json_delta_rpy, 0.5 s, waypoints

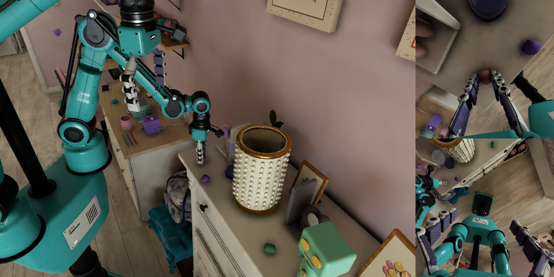R 430 26 475, 0 0 -100, 0 -100 0, 116. L 436 367 25, 1 0 -100, 3 -100 0, 27. Camera 733 -480 779, -25 77 -59, 95 30 0

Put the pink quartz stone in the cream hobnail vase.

{"right": {"position": {"x": 0.2, "y": 0.2, "z": 0.0}, "rotation": {"roll": 0.1, "pitch": -0.1, "yaw": 0.0}}, "left": {"position": {"x": 7.0, "y": -2.9, "z": 67.1}, "grip": 0.00}}
